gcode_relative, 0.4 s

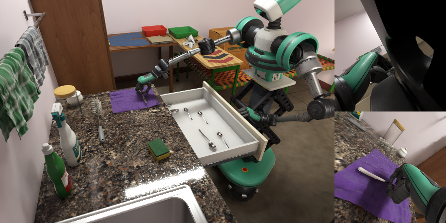R 789 -128 168, 28 0 -96, 96 1 28, 0, tips 17 37 106, 19 52 109, 7 45 65, -10 42 58, -22 41 53. L 253 110 31, 81 -36 -46, -42 19 -89, 0, tips 19 -43 122, 22 -56 125, 5 -47 122, -13 -52 121, -27 -54 110. Base. Camera 999 1000 826, -26 -78 -57, -95 32 -1

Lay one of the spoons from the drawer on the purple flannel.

T1 G91 G1 X-0.1 Y-0.1 Z-3.4 A-0.5 B0.0 C0.0 S0.0
T2 M100 (thumb) 1.5 0.6 0.6
